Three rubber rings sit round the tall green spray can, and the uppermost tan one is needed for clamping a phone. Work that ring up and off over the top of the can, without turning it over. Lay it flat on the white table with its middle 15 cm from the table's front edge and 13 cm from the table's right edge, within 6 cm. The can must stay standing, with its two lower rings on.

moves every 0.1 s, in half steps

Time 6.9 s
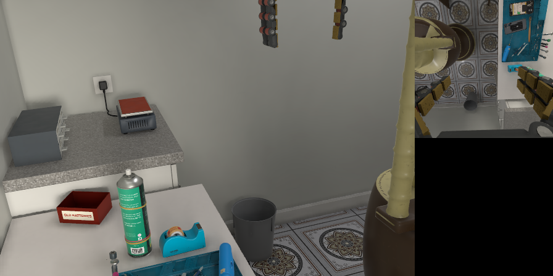C521 R544532449500600500404500472132e645473476

R502498500
R492506503500496500500
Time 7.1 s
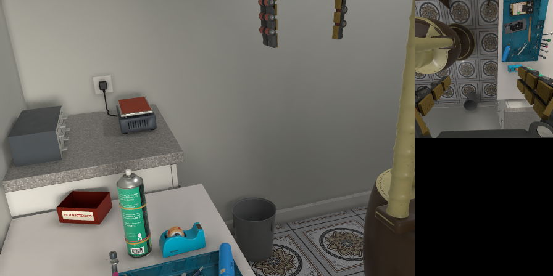C521 R544532449500600500404500472132e645473476

R477518506500488502500
R455536513502478502500
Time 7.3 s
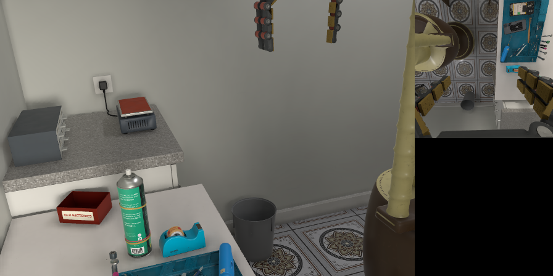C521 R541534450499600500406499467132e644473476

R439550516502470504500
R430558519502466504500
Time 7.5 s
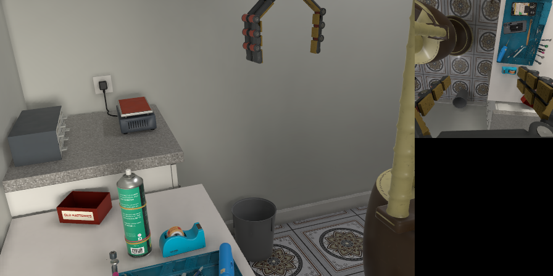C521 R535539451499600501409499459132e639473475

R426558522502466504460
R426556522502466504460
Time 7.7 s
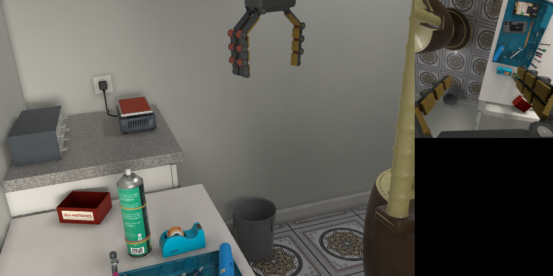C521 R525547454498600501416499445127e632474473

R428558521503466506460
R428558521503464506462
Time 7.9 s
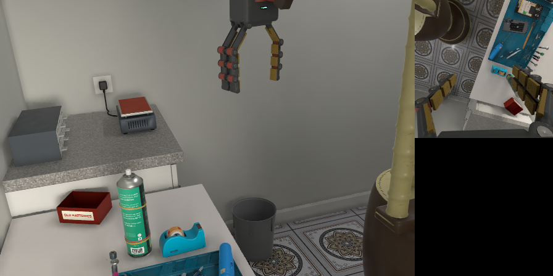C521 R518553456497600501424498435111e625475473

R428558521503464506500
R426558522503464506500
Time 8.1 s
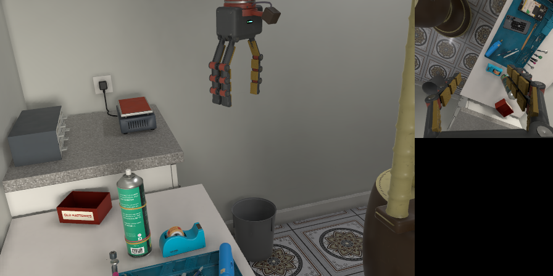C521 R510559459496600501433498426092e619476472

R426558520503466506500
R426556520503466508500
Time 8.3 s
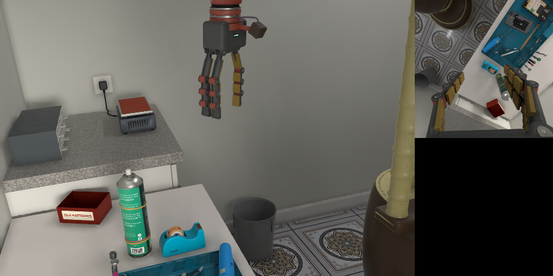C521 R502566461494600501442498418085e611479472

R428558519503464506500
R428558519503464506500
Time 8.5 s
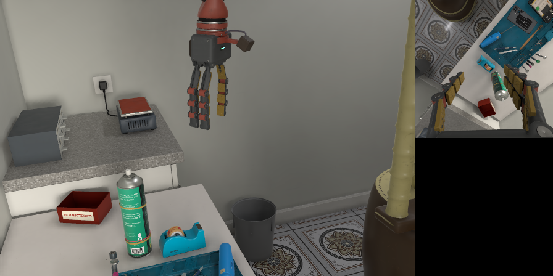C521 R494572463493600501454498411085e604481472

R426558522503464506500
R426556520503464506500
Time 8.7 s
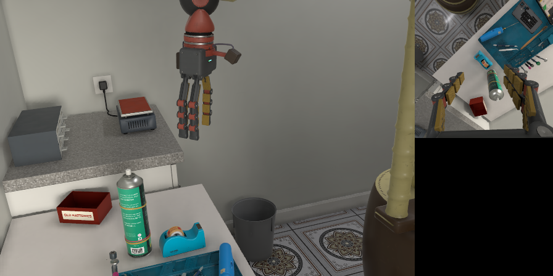C521 R486578466491600501465498406085e597484472

R426556520503466506500
R426558520503466506500
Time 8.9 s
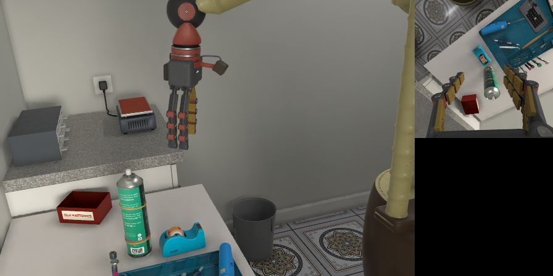C521 R478585468490600501477498403085e590488473

R426558520503464508500
R430556519501466506500
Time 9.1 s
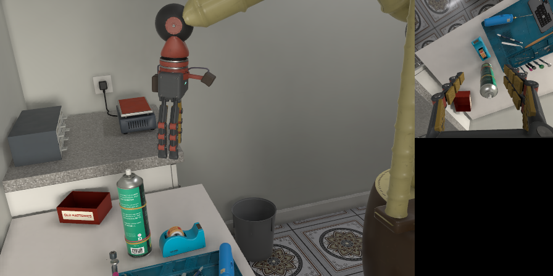C521 R470591470489599500490499401085e582492473

R434552519501468506500
R443544516503472506500
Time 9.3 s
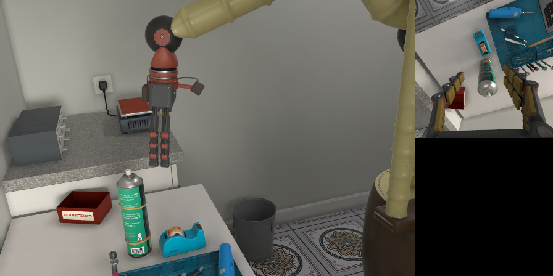C521 R465595472488599499498499400085e576497475

R457532510503478506500
R474516505500486504500
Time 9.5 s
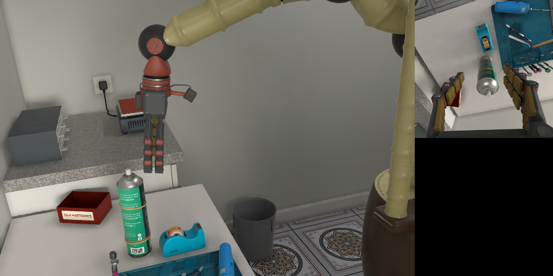C521 R460600473487599499506499400085e571501475

hold
hold
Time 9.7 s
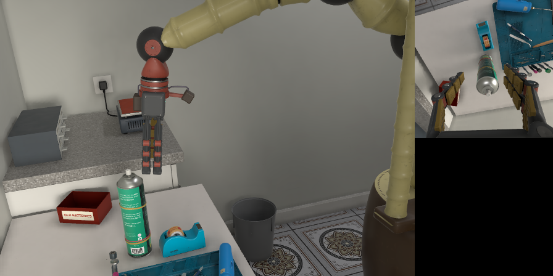C521 R458601473487599498509499400085e570502475

hold
hold
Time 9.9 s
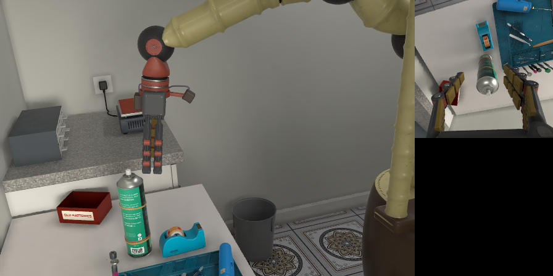C521 R459600473486599498509499400085e570502475

hold
hold
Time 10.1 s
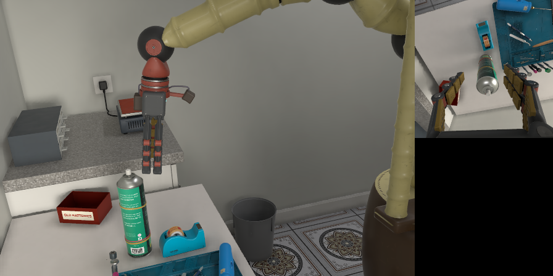C521 R459601473486599498509499400085e570502475

R504494498
hold
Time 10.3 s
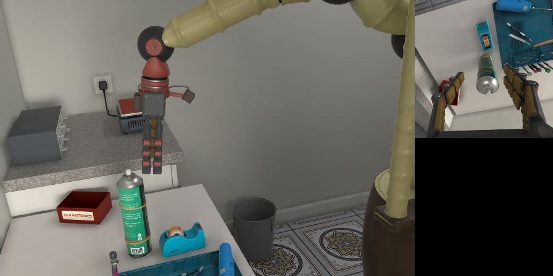C521 R459600473486599498509499400085e570502475

hold
hold
R502498498
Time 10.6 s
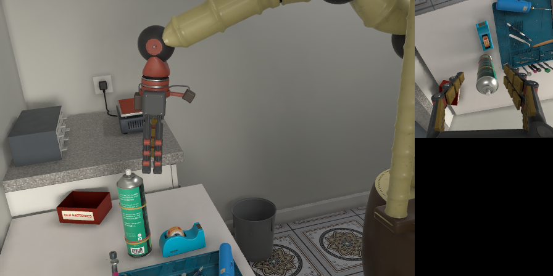C521 R459600473486599498509499400085e570501475

R492506497
R481518494
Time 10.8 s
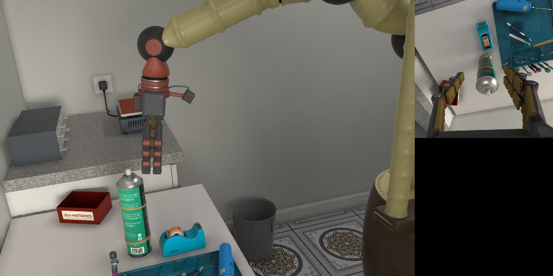C521 R458601473486599498509499400085e570502475

R471532491
R463544488
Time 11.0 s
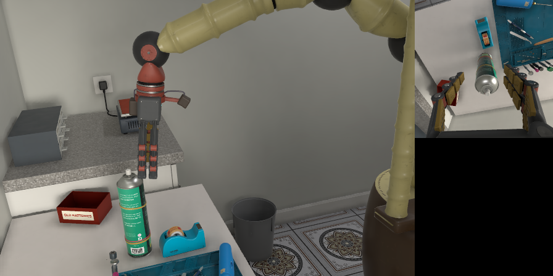C521 R455604472487599498509499400085e566505475

R458556486
R459566488
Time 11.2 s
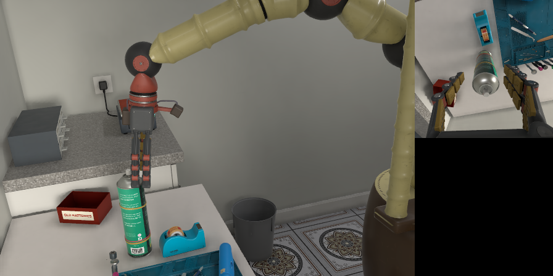C521 R451608471487599498509499400085e561510474

R465572490
R473570493
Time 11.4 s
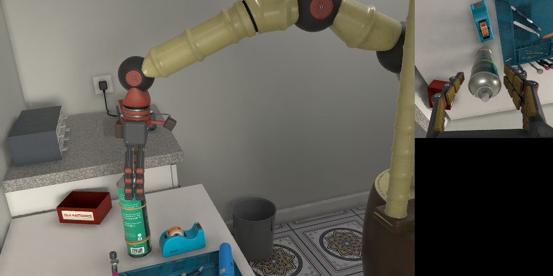C521 R447616470487599498509499400085e556516474

R485562495
R492550497
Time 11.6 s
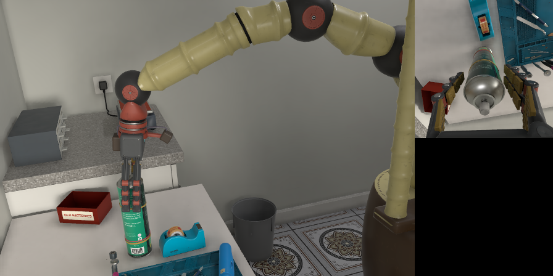C521 R444625470487599498509499400085e553520474

R496534496
R498524498
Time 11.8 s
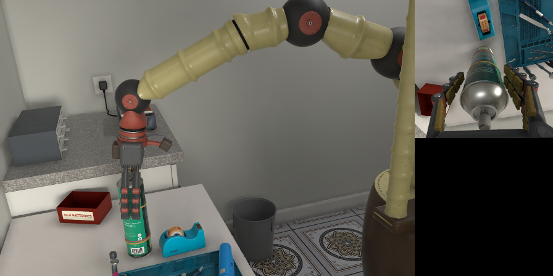C521 R443630470487599498509499400085e552523474

hold
hold
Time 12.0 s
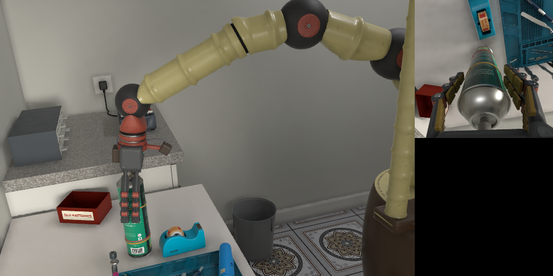C521 R443631470486599498509499400085e551524474

R504496498
hold
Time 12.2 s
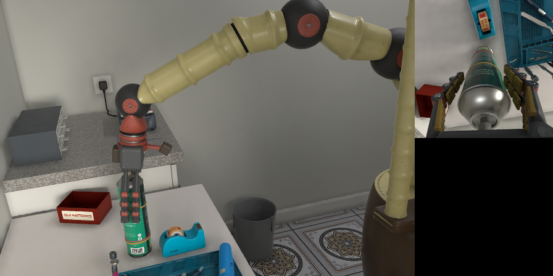C521 R443631470486599498509499400085e551523474

hold
hold
R506494499
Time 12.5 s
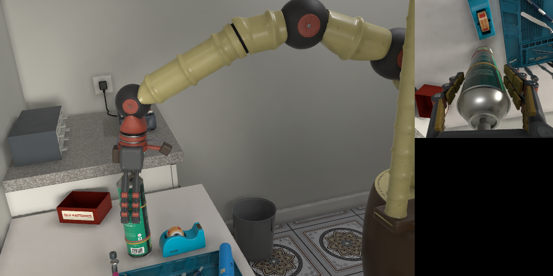C521 R443631469486599498509499400085e551523474

R508492501500500500480
hold
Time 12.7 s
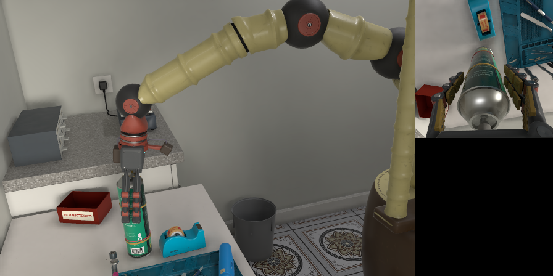C521 R443631470486599498509499400085e552523474

R504494500
hold
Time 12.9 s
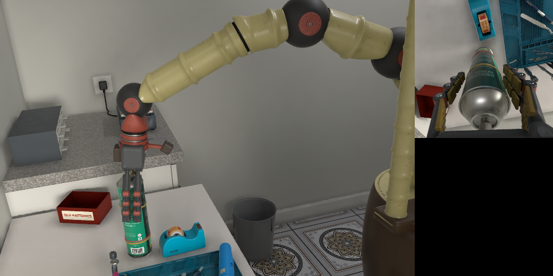C521 R443631470486599498509499400079e552523474

hold
hold
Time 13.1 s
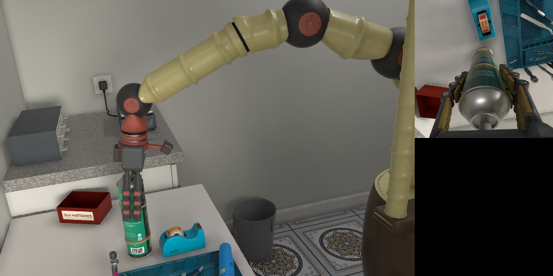C521 R443631470486599498509499400065e552523474

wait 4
R504494498
hold
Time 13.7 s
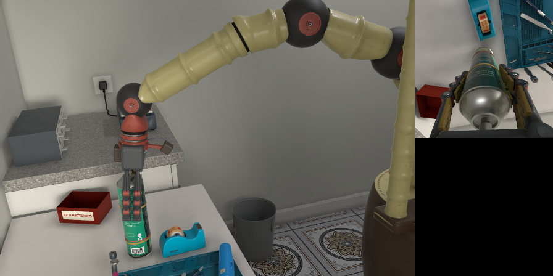C521 R443631470486599498509499400065e552523474

hold
hold
R504490500
